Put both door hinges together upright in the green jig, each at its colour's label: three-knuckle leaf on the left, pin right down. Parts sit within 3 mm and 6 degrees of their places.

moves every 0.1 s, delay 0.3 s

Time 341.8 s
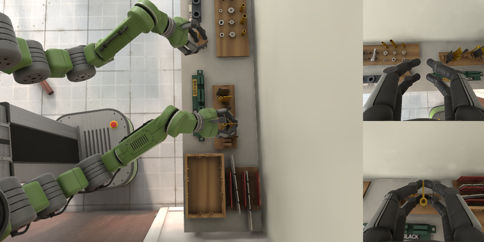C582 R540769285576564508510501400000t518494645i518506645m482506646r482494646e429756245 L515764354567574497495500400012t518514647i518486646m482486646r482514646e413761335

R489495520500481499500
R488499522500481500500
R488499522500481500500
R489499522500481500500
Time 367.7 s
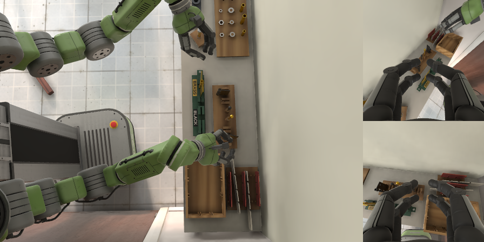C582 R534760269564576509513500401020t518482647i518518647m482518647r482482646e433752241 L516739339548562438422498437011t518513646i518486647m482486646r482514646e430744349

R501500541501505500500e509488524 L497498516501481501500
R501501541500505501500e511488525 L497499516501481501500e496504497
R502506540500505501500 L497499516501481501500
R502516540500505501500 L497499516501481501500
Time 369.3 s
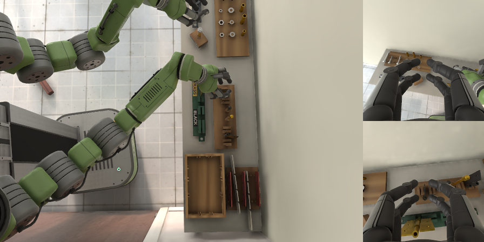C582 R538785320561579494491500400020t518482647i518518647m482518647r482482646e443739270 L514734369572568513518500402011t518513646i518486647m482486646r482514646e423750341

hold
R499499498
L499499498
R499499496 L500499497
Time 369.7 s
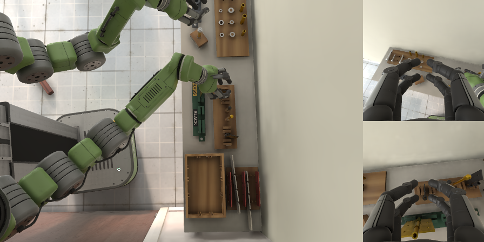C582 R538786320561579494491500400020t518482647i518518647m482518647r482482646e443739270 L514734370571569515521501402011t518513646i518486647m482486646r482514646e423750341

R499499496
hold
hold
R499499499
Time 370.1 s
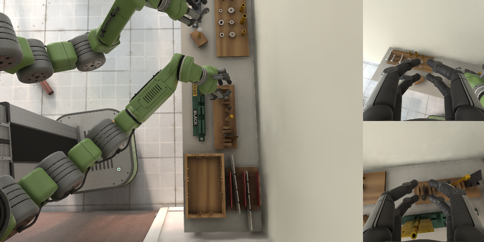C582 R538786319561579494491500400020t518482647i518518647m482518647r482482646e442740270 L515734369571569515521501402011t518513646i518486647m482486646r482514646e423750340

R500502498
R500507498
R499514498
R499520499501501500500
R499523499
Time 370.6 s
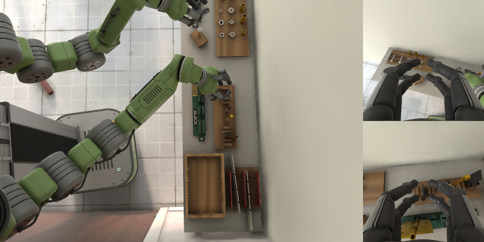C582 R538787319561579494491500400020t518482647i518518647m482518647r482482646e443740270 L515734369571569515521501402011t518513646i518486647m482486646r482514646e423750341

R499522499
R499516499
R499510499
R498505498
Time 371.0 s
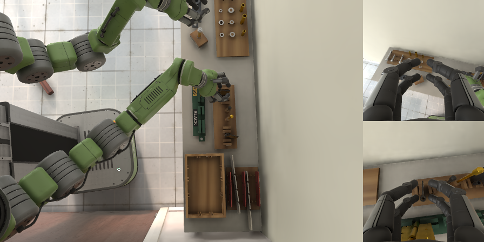C582 R538797319561579494490500400020t518482647i518518647m482518647r482482646e443740270 L515734369571569515521501402011t518513646i518486647m482486646r482514646e423750341

hold
R499498499
Rt500503500i500497500m500497500r500502500
Rt500505500i500495500m500495500r500504500
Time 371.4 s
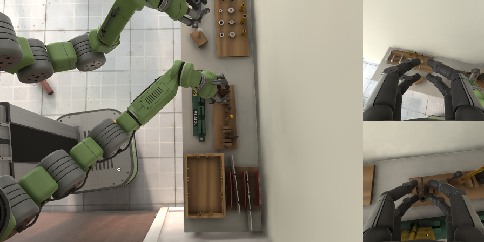C582 R538800319561579494490500400020t518482647i518518647m482518647r482482646e443741270 L515734369571569515521501402011t518513646i518486647m482486646r482514646e423750341

Rt500505500i500495500r500504500
Rt500505500i500495500m500495500r500505500
Rt500505500i500495500m500495500r500505500
Rt500505500i500495500m500495500r500505500
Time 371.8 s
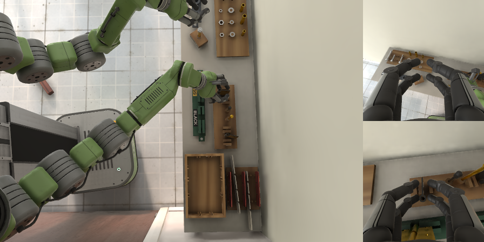C582 R538800319561579494490500400012t518486647i518514647m482514647r482485646e443740270 L515734369571569515521501402011t518513646i518486647m482486646r482514646e423750341

Rt500505500i500495500m500500499r500499500
Rt500505500i500495500m500500499r500499499
Rt500503498i500495498m500493497r500507497
Rt500509495i500485493m500482493r500519493
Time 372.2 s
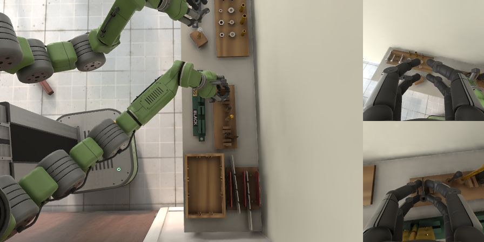C582 R538800319561579494490501400002t518492647i518509647m482513647r482487647e443740270 L515734369571569515521501402011t518513646i518486647m482486646r482514646e423750341

Rt500513493i500480489m500477490r500523490
Rm500479491
R499498499t500513493m500479490
R499492499r500521490
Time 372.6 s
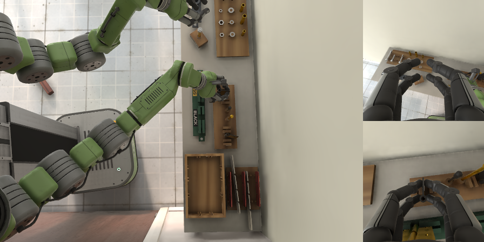C582 R538800319561579494490500400000t518493646i518507646m482511646r482489646e443741270 L515734369571569515521501402011t518513646i518486647m482486646r482514646e423750341

R499486499t500513493i500481490m500478490r500522490
R499485498t500514493i500480489m500478489r500522489
R499487498t500515492i500479488m500476488r500523488
R499491499t500516491i500476486m500474486r500526486
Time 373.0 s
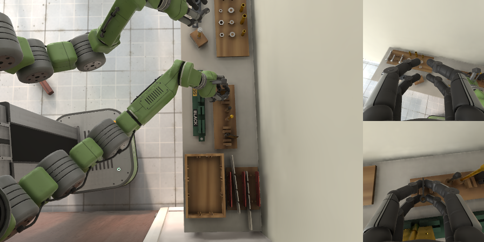C582 R538797319561579494490501400000t518494646i518507646m482511646r482489646e443740270 L515734369571569515521501402011t518513646i518486647m482486646r482514646e423750341

Rt500517490i500475485m500472485r500527485
Rr500527486
hold
Rt501517491
